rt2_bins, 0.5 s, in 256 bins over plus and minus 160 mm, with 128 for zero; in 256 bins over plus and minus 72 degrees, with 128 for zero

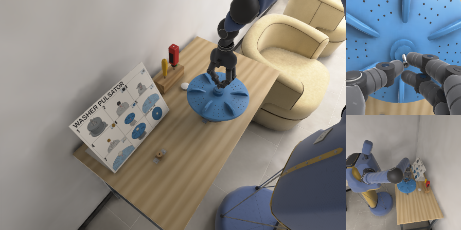R 577 -162 217, -6 -1 -100, -100 -2 6, 0, tips 0 -11 176, 15 13 178, -15 8 177. Base. Camera 334 503 940, 34 -45 -82, -80 -60 0

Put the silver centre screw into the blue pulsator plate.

0 128 128 120 128 128 128 255 128 128 128 128 128 128 128 128 128 128 128 128
